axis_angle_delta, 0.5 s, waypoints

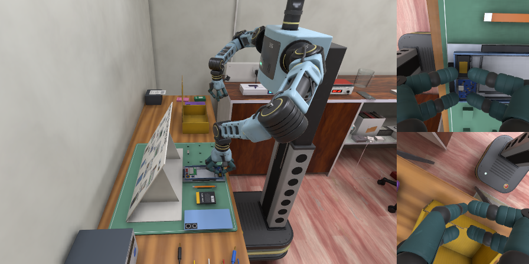R 271 -291 141, -12 -7 -99, -51 86 0, 0, tips 1 0 133, 19 13 106, -19 13 105, -19 -12 105. L 322 222 22, 0 0 -100, 100 1 0, 10, tips 19 13 108, 19 -13 109, -19 -12 108, -19 13 108. Base. Camera 458 913 676, -5 -84 -54, -100 5 2

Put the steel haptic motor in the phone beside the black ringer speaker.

right position: 0.0 0.0 0.0; rotation: 0.98 0.20 0.04 0.1; thumb: 0.0 0.0 0.0; index: 0.0 0.0 0.0; middle: 0.0 0.1 0.0; ring: 0.0 0.1 0.0
left position: 0.0 0.0 0.6; rotation: 0.88 0.44 -0.18 0.1; gripper: 1.1; thumb: 0.0 0.1 0.1; index: 0.0 0.0 0.0; middle: 0.0 -0.1 0.1; ring: 0.0 0.1 0.1
base: 0.0 0.0 0.0
